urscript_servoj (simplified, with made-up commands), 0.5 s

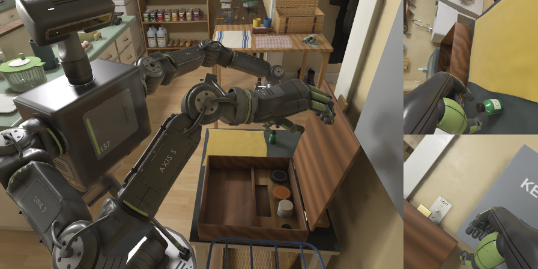R joints 84 16 -55 96 41 -57 38, 575 90 450, 52 43 -74, 57 47 68, 31, tips 15 24 124, 21 70 125, 4 70 125, -12 71 122, -28 73 109. L joints 55 84 -77 61 144 -80 -153, 388 543 77, 49 -13 -86, 26 96 1, 19, tips 15 -23 125, 16 -71 126, 7 -43 75, -10 -40 66, -22 -39 60. Torso joints 424. Base. Camera 636 -388 761, -43 67 -60, 86 51 -5
right: servoj([1.4637, 0.2787, -0.9523, 1.6784, 0.7163, -0.9950, 0.6553])
right: rq_move(172)
right: set_thumb([0.015, 0.024, 0.124])
right: set_index([0.021, 0.070, 0.125])
right: set_middle([0.004, 0.070, 0.125])
right: set_ring([-0.012, 0.071, 0.122])
right: set_little([-0.028, 0.073, 0.109])
left: servoj([0.9654, 1.4601, -1.3378, 1.0694, 2.5131, -1.3898, -2.6705])
left: rq_move(204)
left: set_thumb([0.015, -0.023, 0.125])
left: set_index([0.016, -0.071, 0.126])
left: set_middle([0.007, -0.043, 0.075])
left: set_ring([-0.010, -0.040, 0.066])
left: set_little([-0.022, -0.039, 0.060])
set_torso([0.424])
set_base([0.000, 0.000, 0.0000])

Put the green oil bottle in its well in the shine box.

right: servoj([1.4646, 0.2783, -0.9520, 1.6782, 0.7170, -0.9956, 0.6553])
right: set_ring([-0.012, 0.072, 0.122])
left: servoj([1.0363, 1.4376, -1.4728, 1.0379, 2.5591, -1.3674, -2.7201])
left: rq_move(220)
left: set_thumb([0.015, -0.029, 0.125])
left: set_index([0.016, -0.065, 0.126])
left: set_little([-0.021, -0.040, 0.060])
set_base([0.000, 0.000, -0.0004])
